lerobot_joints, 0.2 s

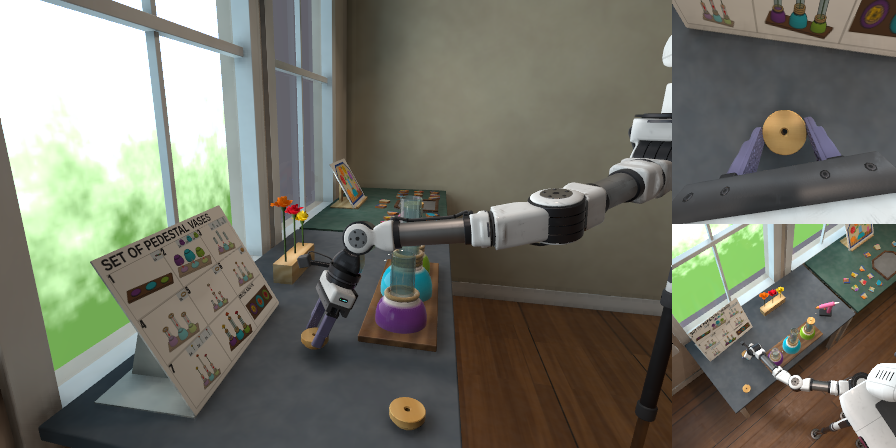R joints -59 78 89 47 -68 -59 149, 868 451 825, 34 27 -90, 63 -78 1, 56. Torso joints 678. Base. Camera 506 1096 1255, 42 -87 -26, -90 -44 0
{"j1.pos": -59.1, "j2.pos": 77.8, "j3.pos": 89.3, "j4.pos": 46.5, "j5.pos": -67.8, "j6.pos": -59.3, "j7.pos": 148.7, "grip.pos": 51, "t1.pos": 677.5, "forward.pos": 0.0, "left.pos": 0.0, "turn_left.pos": 0.0}

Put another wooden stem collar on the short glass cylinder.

{"j1.pos": -64.6, "j2.pos": 81.8, "j3.pos": 90.6, "j4.pos": 57.2, "j5.pos": -69.1, "j6.pos": -63.5, "j7.pos": 144.2, "grip.pos": 42, "t1.pos": 678.2, "forward.pos": 0.0, "left.pos": 0.0, "turn_left.pos": 0.0}
